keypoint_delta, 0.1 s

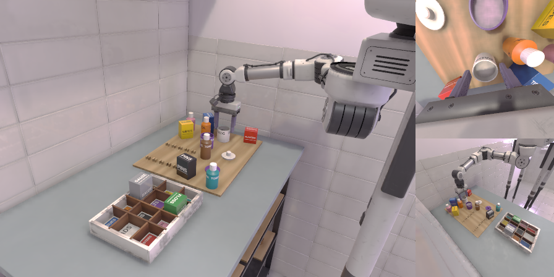R 98 492 1125, 0 100 1, -89 0 46, 64. Base. Camera 562, 2 44 90, 100 -6 0

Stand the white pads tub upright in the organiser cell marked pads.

R500511500500500500500500500 B500500500
